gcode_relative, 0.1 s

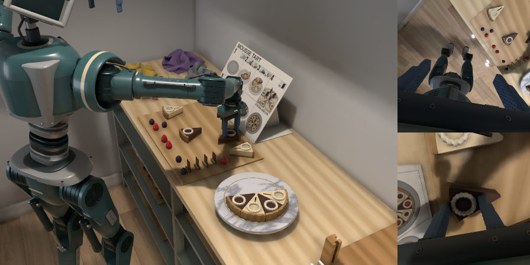R 462 -475 50, -1 0 -100, -88 47 0, 50. L 352 -18 520, 0 0 -100, 0 -100 0, 110. Base. Camera -751 -914 928, 74 36 -57, 43 -90 0

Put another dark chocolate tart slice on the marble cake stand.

T1 G91 G1 X0.0 Y0.0 Z0.0 A0.0 B0.0 C0.0 S47.2
